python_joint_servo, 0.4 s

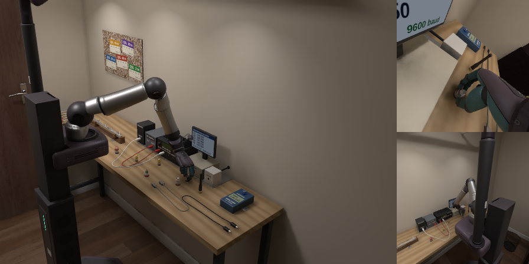R joints 35 70 29 93 86 -60 -33, 512 -215 29, 0 0 -100, -3 -100 0, 22, tips 15 29 125, 24 64 126, 6 66 125, -10 40 66, -22 39 59. Torso joints 844. Base. Camera -537 -1418 969, 62 67 -40, 74 -67 4
arm.servo_j([0.614, 1.220, 0.509, 1.622, 1.498, -1.039, -0.584])
arm.gripper.move(0.022)
arm.move_thumb(0.015, 0.029, 0.125)
arm.move_index(0.024, 0.064, 0.126)
arm.move_middle(0.006, 0.066, 0.125)
arm.move_ring(-0.010, 0.040, 0.066)
arm.move_little(-0.022, 0.039, 0.059)
torso.move(0.844)
base.move(0.000, 0.000, 0.000)

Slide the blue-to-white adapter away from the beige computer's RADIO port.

arm.gripper.move(0.000)
arm.move_thumb(0.015, 0.031, 0.124)
arm.move_index(0.023, 0.058, 0.125)
arm.move_middle(0.006, 0.058, 0.125)
